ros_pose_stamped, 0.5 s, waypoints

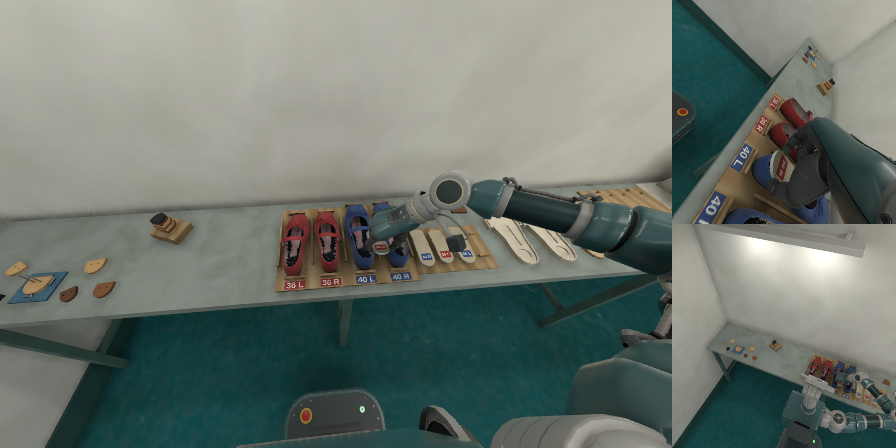R 438 -153 138, 11 1 -99, 1 100 1, 23, tips 15 21 124, 15 72 125, 6 45 63, -10 42 56, -22 42 51. Base. Head -5 50. Camera 129 -11 617, 64 -5 -77, -9 -100 0
pose: {position: {x: 0.4382, y: -0.1530, z: 0.1376}, orientation: {x: 0.006, y: 0.998, z: 0.004, w: 0.055}}
gripper: {position: 0.0228}
thumb: {thumb_x: 0.0153, thumb_y: 0.0206, thumb_z: 0.1242}
index: {index_x: 0.0150, index_y: 0.0720, index_z: 0.1251}
middle: {middle_x: 0.0061, middle_y: 0.0448, middle_z: 0.0629}
ring: {ring_x: -0.0100, ring_y: 0.0423, ring_z: 0.0562}
little: {little_x: -0.0219, little_y: 0.0420, little_z: 0.0511}
base: {forward: 0.0000, left: 0.0000, turn_left: 0.000}
head: {pan: -0.087, tilt: 0.873}

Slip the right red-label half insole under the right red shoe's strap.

pose: {position: {x: 0.4280, y: -0.0233, z: 0.1446}, orientation: {x: -0.009, y: 1.000, z: 0.004, w: -0.005}}
gripper: {position: 0.0073}
thumb: {thumb_x: 0.0162, thumb_y: 0.0350, thumb_z: 0.1213}
index: {index_x: 0.0164, index_y: 0.0583, index_z: 0.1222}
middle: {middle_x: 0.0061, middle_y: 0.0449, middle_z: 0.0629}
ring: {ring_x: -0.0104, ring_y: 0.0418, ring_z: 0.0567}
little: {little_x: -0.0215, little_y: 0.0421, little_z: 0.0512}
base: {forward: -0.0001, left: 0.0000, turn_left: 0.000}
head: {pan: -0.089, tilt: 0.874}
